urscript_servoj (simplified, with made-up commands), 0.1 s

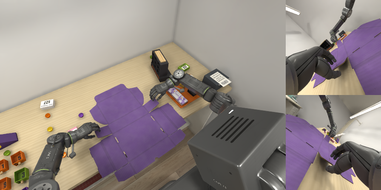R joints 52 38 -50 54 125 -76 -91, 579 -198 47, 5 48 -88, 9 87 48, 29, tips 13 18 105, 18 59 106, 3 59 106, -10 59 102, -23 61 92. L joints 80 45 -114 61 -3 59 68, 568 202 45, 7 -48 -88, -13 87 -48, 29, tips 13 -18 105, 18 -59 105, 3 -59 105, -10 -59 102, -23 -61 92. Torso joints 739. Base. Camera 102 183 865, 53 -32 -79, -54 -84 -2
right: servoj([0.9023, 0.6556, -0.8648, 0.9353, 2.1751, -1.3192, -1.5863])
right: rq_move(165)
right: set_thumb([0.013, 0.018, 0.105])
right: set_index([0.018, 0.059, 0.106])
right: set_middle([0.003, 0.059, 0.106])
right: set_ring([-0.010, 0.059, 0.102])
right: set_little([-0.023, 0.061, 0.092])
left: servoj([1.3990, 0.7904, -1.9822, 1.0712, -0.0444, 1.0220, 1.1874])
left: rq_move(165)
left: set_thumb([0.013, -0.018, 0.105])
left: set_index([0.018, -0.059, 0.105])
left: set_middle([0.003, -0.059, 0.105])
left: set_ring([-0.010, -0.059, 0.102])
left: set_little([-0.023, -0.061, 0.092])
set_torso([0.739])
set_base([0.000, 0.000, 0.0000])

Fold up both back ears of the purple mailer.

right: servoj([0.8734, 0.6271, -0.8443, 0.9572, 2.1866, -1.2886, -1.5861])
right: rq_move(168)
right: set_thumb([0.013, 0.019, 0.105])
right: set_little([-0.023, 0.060, 0.092])
left: servoj([1.3651, 0.7683, -1.9479, 1.0842, -0.0161, 0.9973, 1.1679])
left: rq_move(169)
left: set_thumb([0.012, -0.019, 0.104])
set_base([0.000, 0.000, 0.0001])
